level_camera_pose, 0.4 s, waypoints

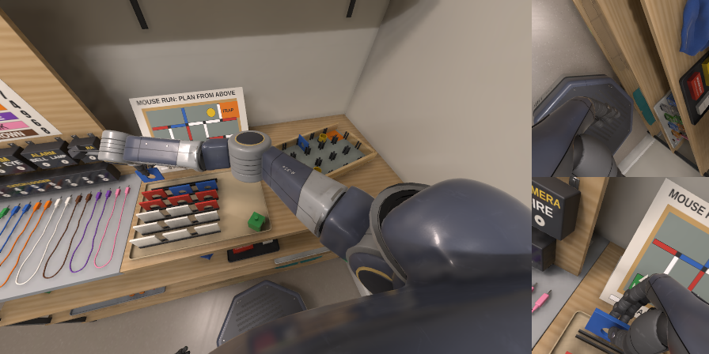R -415 480 397, -21 98 -4, -22 0 98, 4, tips 15 37 124, 23 56 126, 6 56 125, -10 40 64, -22 39 57. L -254 781 -120, 87 14 47, 31 -90 -30, 96, tips 15 12 123, 21 -106 124, 4 -106 125, -13 -107 122, -28 -104 102. Base. Head -25 52. Camera 1466, 0 79 61, 100 0 0
R396620349479598496478500598004t500500500i500500500m500500500r500500500l500500500 L436695220587514547531410470096t500500500i500500500m500500500r500500500l500500500 B500500500 E500500

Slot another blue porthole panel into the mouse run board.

R433617361480598494472500596001t500502499i500499500m500499499 L437695220587514547531410470096
